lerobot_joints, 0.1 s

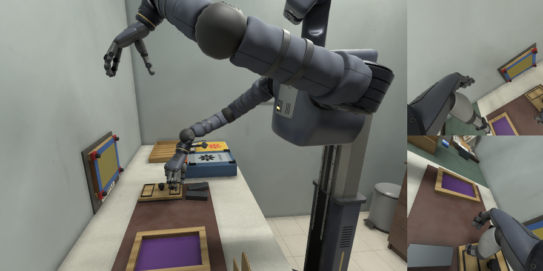R joints 37 48 -60 98 70 -43 -21, 503 -150 97, 3 7 -100, 53 84 7, 44, tips 15 17 124, 24 76 126, 6 76 125, -10 40 66, -21 39 59. L joints 109 9 -73 70 68 -97 57, 610 -10 569, 0 0 -100, -100 0 0, 96, tips 15 12 123, 21 -106 124, 4 -106 125, -13 -107 122, -28 -104 102. Torso joints 817. Camera 448 675 556, -7 -96 -28, -100 8 -3
{"right_j1.pos": 37.5, "right_j2.pos": 47.5, "right_j3.pos": -60.4, "right_j4.pos": 97.7, "right_j5.pos": 70.0, "right_j6.pos": -43.1, "right_j7.pos": -21.0, "right_grip.pos": 46, "right_thumb_x.pos": 15.2, "right_thumb_y.pos": 17.4, "right_thumb_z.pos": 124.4, "right_index_x.pos": 23.8, "right_index_y.pos": 76.1, "right_index_z.pos": 125.5, "right_middle_x.pos": 6.1, "right_middle_y.pos": 76.1, "right_middle_z.pos": 125.4, "right_ring_x.pos": -9.9, "right_ring_y.pos": 40.1, "right_ring_z.pos": 65.8, "right_little_x.pos": -21.0, "right_little_y.pos": 39.4, "right_little_z.pos": 59.4, "left_j1.pos": 109.0, "left_j2.pos": 8.5, "left_j3.pos": -72.5, "left_j4.pos": 70.1, "left_j5.pos": 68.1, "left_j6.pos": -97.2, "left_j7.pos": 57.4, "left_grip.pos": 100, "left_thumb_x.pos": 15.1, "left_thumb_y.pos": 12.0, "left_thumb_z.pos": 123.1, "left_index_x.pos": 21.1, "left_index_y.pos": -105.7, "left_index_z.pos": 124.2, "left_middle_x.pos": 4.0, "left_middle_y.pos": -106.2, "left_middle_z.pos": 125.3, "left_ring_x.pos": -12.5, "left_ring_y.pos": -106.9, "left_ring_z.pos": 121.5, "left_little_x.pos": -28.1, "left_little_y.pos": -104.4, "left_little_z.pos": 102.2, "t1.pos": 817.3}

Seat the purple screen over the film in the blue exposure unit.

{"right_j1.pos": 40.5, "right_j2.pos": 40.3, "right_j3.pos": -62.5, "right_j4.pos": 92.6, "right_j5.pos": 74.3, "right_j6.pos": -45.7, "right_j7.pos": -30.2, "right_grip.pos": 46, "right_thumb_x.pos": 15.0, "right_thumb_y.pos": 16.8, "right_thumb_z.pos": 124.4, "right_index_x.pos": 24.0, "right_index_y.pos": 76.9, "right_index_z.pos": 125.5, "right_middle_x.pos": 6.1, "right_middle_y.pos": 75.8, "right_middle_z.pos": 125.6, "right_ring_x.pos": -10.0, "right_ring_y.pos": 39.9, "right_ring_z.pos": 65.7, "right_little_x.pos": -20.7, "right_little_y.pos": 39.3, "right_little_z.pos": 59.4, "left_j1.pos": 109.0, "left_j2.pos": 8.6, "left_j3.pos": -72.5, "left_j4.pos": 70.1, "left_j5.pos": 68.2, "left_j6.pos": -97.1, "left_j7.pos": 57.4, "left_grip.pos": 100, "left_thumb_x.pos": 15.1, "left_thumb_y.pos": 12.0, "left_thumb_z.pos": 123.1, "left_index_x.pos": 21.1, "left_index_y.pos": -105.7, "left_index_z.pos": 124.2, "left_middle_x.pos": 4.0, "left_middle_y.pos": -106.2, "left_middle_z.pos": 125.3, "left_ring_x.pos": -12.5, "left_ring_y.pos": -106.9, "left_ring_z.pos": 121.5, "left_little_x.pos": -28.1, "left_little_y.pos": -104.4, "left_little_z.pos": 102.2, "t1.pos": 817.3}
